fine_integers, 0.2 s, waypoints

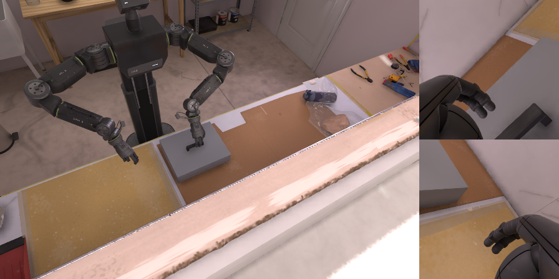R 492 -262 162, 0 0 -100, 94 35 0, 60, tips 12 3 105, 20 76 106, 6 76 106, -9 33 55, -18 33 50. L 543 75 133, 6 -1 -100, -99 13 -6, 48, tips 12 -9 104, 20 -70 105, 5 -70 105, -8 -33 55, -18 -33 50. Base. Camera 1177 -311 1248, -45 34 -83, 52 85 7
49204,-26194,16243,-17888,-25797,-27,6032,1226,323,10484,2044,7621,10579,567,7608,10565,-864,3342,5534,-1819,3277,4955,54329,7486,13325,-20506,23331,-745,4788,1208,-933,10432,1977,-6983,10517,494,-6979,10495,-849,-3341,5514,-1792,-3274,4991,0,0,0

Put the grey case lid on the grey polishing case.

49196,-26177,16248,-17890,-25804,-18,6538,1226,2,10483,1943,7836,10578,563,7685,10563,-866,3346,5549,-1797,3276,4955,53358,9687,16264,-20160,23553,-819,5829,1308,-233,10432,1977,-7583,10517,494,-7679,10495,-856,-3289,5447,-1768,-3274,4977,3,-5,0
